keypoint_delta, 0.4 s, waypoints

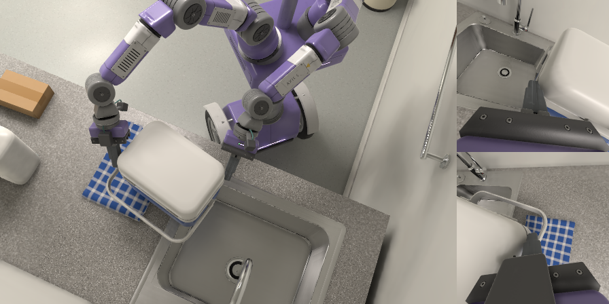R -260 1123 382, 9 79 -60, -99 13 3, 0. L 57 1130 349, -32 62 -72, -94 -14 30, 0. Camera 1488, 5 94 35, 100 -5 0

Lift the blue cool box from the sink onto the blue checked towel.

R434496561492498496493498499 L417494534471493513477496505
